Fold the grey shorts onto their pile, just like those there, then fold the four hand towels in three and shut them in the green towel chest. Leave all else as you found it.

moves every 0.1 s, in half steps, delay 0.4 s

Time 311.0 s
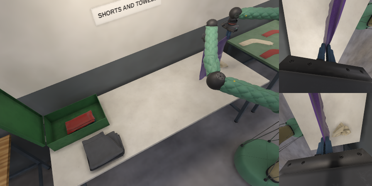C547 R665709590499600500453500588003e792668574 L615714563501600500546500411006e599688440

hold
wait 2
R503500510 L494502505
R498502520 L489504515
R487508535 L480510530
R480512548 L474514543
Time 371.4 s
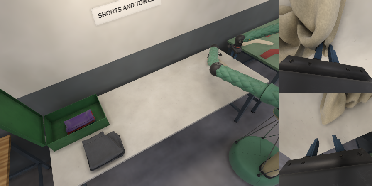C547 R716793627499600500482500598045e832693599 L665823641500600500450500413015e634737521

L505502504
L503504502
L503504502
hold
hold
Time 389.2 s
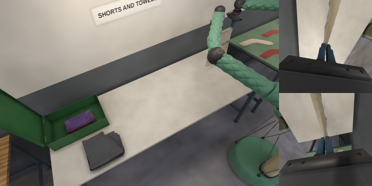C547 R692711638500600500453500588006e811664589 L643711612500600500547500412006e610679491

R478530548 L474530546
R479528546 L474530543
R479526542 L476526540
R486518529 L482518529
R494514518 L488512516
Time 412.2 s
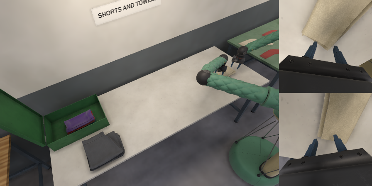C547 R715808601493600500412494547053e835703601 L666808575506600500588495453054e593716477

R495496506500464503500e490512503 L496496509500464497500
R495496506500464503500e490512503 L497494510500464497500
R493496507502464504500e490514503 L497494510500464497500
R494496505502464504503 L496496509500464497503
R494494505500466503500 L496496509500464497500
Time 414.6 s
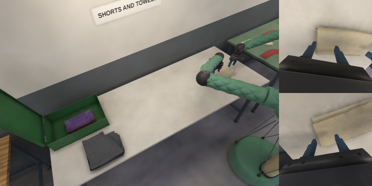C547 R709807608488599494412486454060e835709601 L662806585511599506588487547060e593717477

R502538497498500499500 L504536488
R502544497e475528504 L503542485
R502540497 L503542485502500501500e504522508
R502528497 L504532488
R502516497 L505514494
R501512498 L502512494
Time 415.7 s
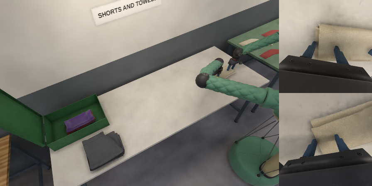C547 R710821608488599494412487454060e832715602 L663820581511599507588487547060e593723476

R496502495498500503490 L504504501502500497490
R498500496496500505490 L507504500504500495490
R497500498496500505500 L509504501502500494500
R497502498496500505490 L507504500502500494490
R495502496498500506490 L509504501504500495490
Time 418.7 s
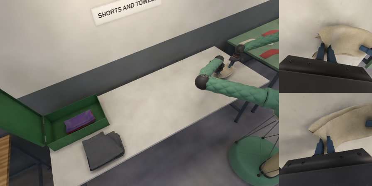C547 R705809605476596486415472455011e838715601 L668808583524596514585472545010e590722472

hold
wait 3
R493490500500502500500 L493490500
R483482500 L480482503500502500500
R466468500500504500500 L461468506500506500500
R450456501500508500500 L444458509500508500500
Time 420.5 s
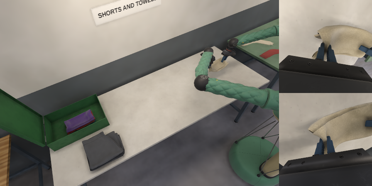C547 R680788607474596488411471465010e819705602 L641788590526596512589472535010e587716464

R446450503500510500500 L443452513500508500500e511488523
R447452501500508500500 L445452512502508501500
R459462502500506500500e443496490 L456462510502506501500
R477476501 L475476504500504500500
R493488500 L492486501
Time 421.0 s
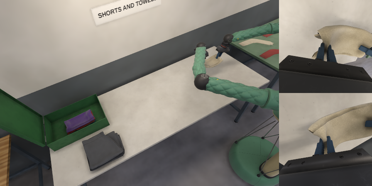C547 R662774608473596491408471473010e802699600 L622774594527596509592472527010e587711463

R503496500500502503500
L504496501
R504496498500502500500
hold
hold
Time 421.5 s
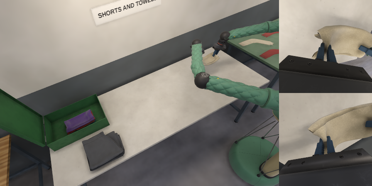C547 R656769608473596491407472475010e796696598 L615769595527596509593471525010e587709464

hold
hold
B500501500
B501503500
B501506500
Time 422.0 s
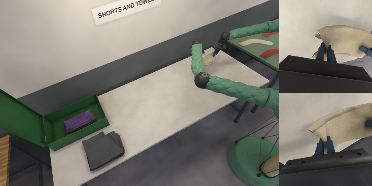C547 R655769608472596492407471476010e796696598 L615769595527596509593472525010e587709464

L501496498500502500500 B501509501
B502512501
B503514501
B503516502
B504519502
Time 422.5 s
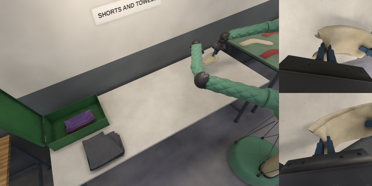C547 R654769607472596492407471476010e795696598 L614769595527596509593472525010e586709463

B505522502
B505524502
R501498498 B505526503
B505529503
B506532503
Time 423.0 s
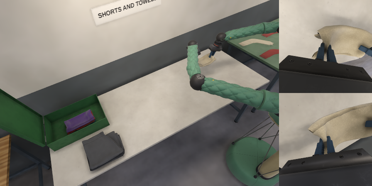C547 R644769604472596492408471475010e786696596 L604769591527596509593472525010e578709460

B506534503
B507536504
B507538504
B507540504
B508542504
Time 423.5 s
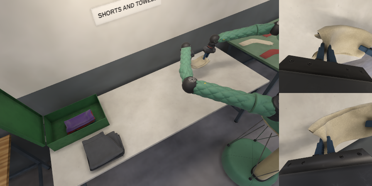C547 R627769598473596491408471474010e770696591 L587769585527596509592472526010e563709454

B509544505
B509546505
L501498498 B509547505
B509549505
B509550505
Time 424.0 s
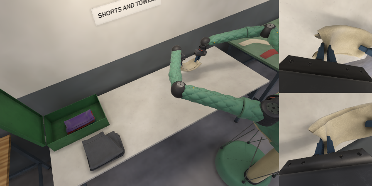C547 R601769589473596491408471473010e742696584 L561769575527596509592472527010e538709443

B510553505
B510553505
B510555506
B510556506
B511556505
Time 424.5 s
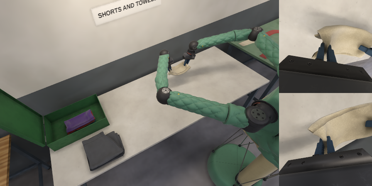C547 R572769578473596490409471471010e713696575 L532769563527596510591472529010e512709430

B511557505
B511558506
B511560506
B511561506
B511560506
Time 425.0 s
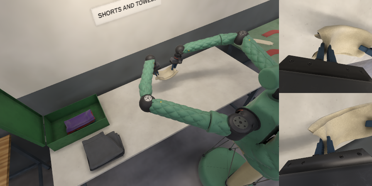C547 R539769565473596490409471469010e680696565 L500769549526596510591472531010e482709416

B512561506
B511561506
B511561506
B512561506
B512561506
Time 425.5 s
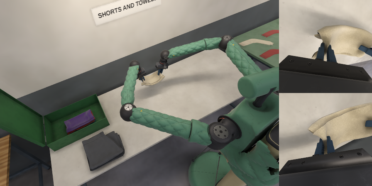C547 R504769549473596489410471467010e645696553 L465769533526596511590472533010e450709400

B511562507
B511561506
R502496497500498500500 B511560506
B511560506
L503498500500498500500 B511558506
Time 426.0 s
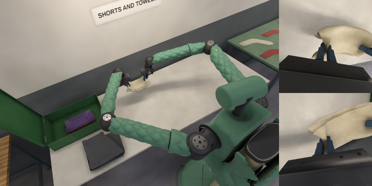C547 R473769535474596489411471466010e617696543 L434769518526596512590472534010e425709386

B511558506
R504496501 B511558506
B511556505
B511557505
B510556505
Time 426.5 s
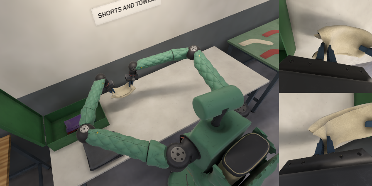C547 R435769517474596488412471463010e576696527 L397769499526596513588472537010e388709365

B510553506
B510552506
B509551505
B509550504
B509547505
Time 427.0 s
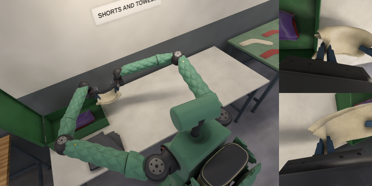C547 R404769501475596487412471461010e545696514 L366769482525596513588471539010e360709348

B509545505
B508545504
B508542504
B508539504
B507537504
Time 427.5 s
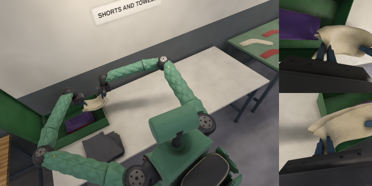C547 R377769487475596487413471460010e517696502 L340769467525596514587472540010e336709333

B506536504
B506534503
B506531503
B506529503
B505527502
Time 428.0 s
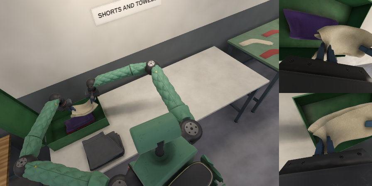C547 R356769475475596486414471458010e496696492 L318769455525596514586472542010e317709320

B504524502
L506494499 B504522502
B504520502
B504517502
B503514502
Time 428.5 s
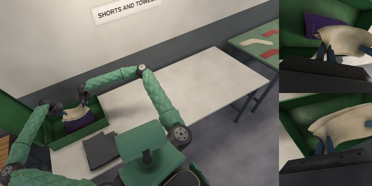C547 R340770466475596486414471458010e480697485 L303769445525596514586471543010e303709311

B502512501
B502510501
B501507500
B501504500
hold
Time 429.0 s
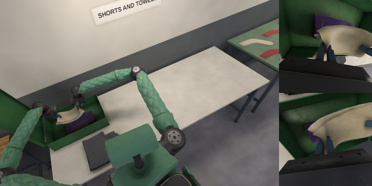C547 R331769461475596486414471457010e472696481 L295769440525596514586471543010e296709306

hold
hold
hold
hold
hold
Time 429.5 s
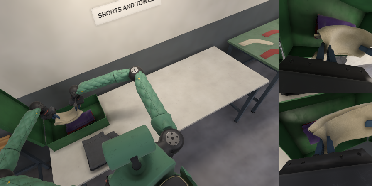C547 R329769459475596486414471457010e469696480 L292769439525596514586472543010e293709304

R506506502 L506506502499500502500
R510516507501500498500 L507516507498500503500
R512534514504500495500 L511534515496500505500
R513550519505500494500 L514550522497500508500
R515558521506502492500 L515560523496502509500
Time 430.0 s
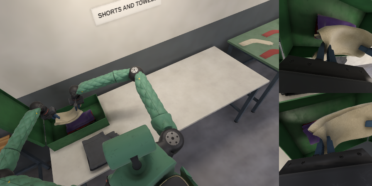C547 R329770460475596486414471457010e469697480 L293770439524596514586472543010e293710305

R516556522506502492500 L514558522496502509500
R516556519506502492500e475532494 L515556523496500509500
R516552519506502492500e473530493 L515554521496500509500
R513538512505500494500e473528493 L513538517497502508500
R510524507504500495500e477526494 L507522510
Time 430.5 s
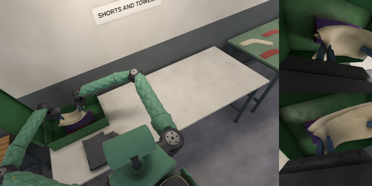C547 R332782464480597489412478457010e468701480 L295782444519598511588478543010e294713311

R505512504502500497500e476522492 L505510504498500503500
R504506501502500497500e474516491 L504508498498500503500
R503510500502500494500 L503510500498500506500
R501514498503500492500 L504514501496500509500
R501518498504500491500 L504518501496500509500
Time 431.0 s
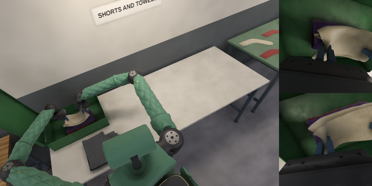C547 R334794468486599493411484457010e465704480 L297793448514599508589484543010e296717318

R503516500505500494500 L504516501497500508500
R503512500504500495500 L504512498496500505500
R504506501502500497540 L501504498498500503540
R514502505501500498540 L492500494498500503540
R525500510501500498540 L483498490499500502540
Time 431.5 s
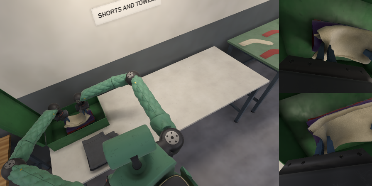C547 R334799468492600496410491457010e461705477 L298799449508600505590491543010e297717321

R529498511500500500540 L479498488500500500540
R526496509500500500534 L479498488502500501539
R520498507 L484498491
R515498506 L487498493
R514498505 L492498494e506504519
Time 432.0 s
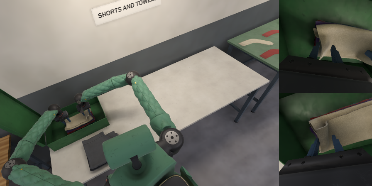C547 R338800470494600497410493457050e463706479 L294800447507600503590493543050e296717320

R510496503 L496494495e506504519
R507488500 L501486498
R504478498e485500494 L503478500499500502500
R503458500501500498500 L503458500498500503500
R503444500504500495500 L503444500496500505500
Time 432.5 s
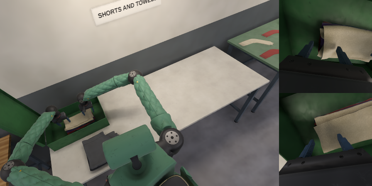C547 R341800471494600497410493457076e466705480 L290800445506600504590493543076e296717319

R504438498504500495500 L504438498
R503438500501500496500 L503436500498500503500
R503438500501500496500 L502436501498500506500
R503442500504500495500 L503440500496500505500
R503456500 L503454500498500503500
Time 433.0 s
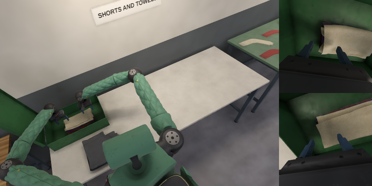C547 R342790471496600499410496457076e466699479 L290790445504600502590496543076e296711319

R503470500501500498500 L503472500
R504486501 L503486500
hold
hold
R503496500
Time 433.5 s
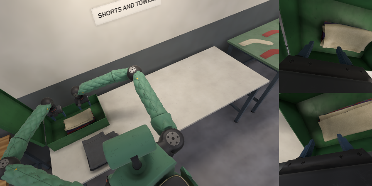C547 R342777471500600500410500457076e466692477 L290777445500600500590500543076e297705319

hold
hold
L504494498
R504494498
hold
R503496500
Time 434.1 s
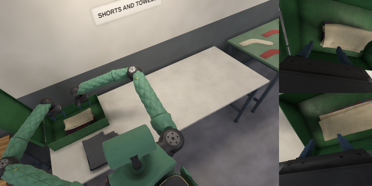C547 R342777471500600500410500457076e466692477 L290777445500600500590500543076e297705319

hold
hold
R504484498499500502500 L503504500
R508468496498500503497e495496496 L506514499499500502496
R513440492498498506500 L507530500499498502500
R517416490497494508500 L510544503500498500492
